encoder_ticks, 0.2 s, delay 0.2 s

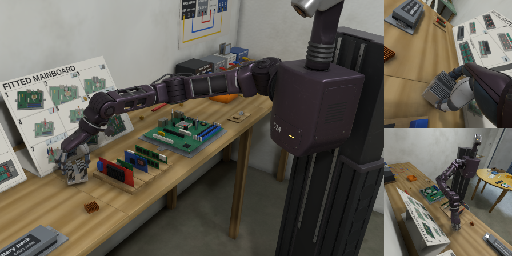R joints 64 46 -61 71 58 -58 21, 634 -293 48, -1 0 -100, 100 3 -1, 53, tips 14 9 105, 19 76 107, 5 74 105, -8 34 51, -18 33 46. Torso joints 603. Base. Camera 776 696 651, -42 -80 -43, -89 44 5
2773,2577,1358,2858,2705,1383,2284,53,14,9,105,19,76,107,5,74,105,-8,34,51,-18,33,46,603,0,0,2048

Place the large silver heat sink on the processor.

2791,2582,1365,2871,2712,1356,2285,39,14,29,102,19,73,107,5,56,102,-8,34,49,-18,33,44,603,0,0,2048
